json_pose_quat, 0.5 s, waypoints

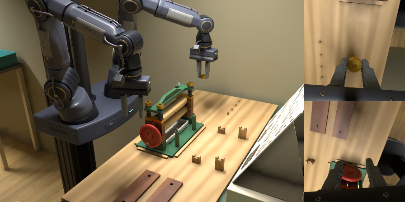R 435 -257 228, 0 0 -100, -94 -33 0, 41. L 438 260 184, 0 0 -100, -100 1 0, 25. Base. Camera 995 -989 691, -50 76 -42, 84 54 -5
{"right": {"position": [0.435, -0.257, 0.228], "rotation": [0.002, 0.816, -0.577, 0.000], "gripper": 0.041}, "left": {"position": [0.438, 0.260, 0.184], "rotation": [0.001, 0.705, -0.710, -0.002], "gripper": 0.025}, "base": [0.000, 0.000, 0.000]}

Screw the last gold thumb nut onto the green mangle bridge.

{"right": {"position": [0.444, -0.195, 0.234], "rotation": [0.000, 0.905, -0.426, 0.000]}, "left": {"position": [0.413, 0.151, 0.237], "rotation": [0.003, 0.704, -0.710, -0.002], "gripper": 0.012}}
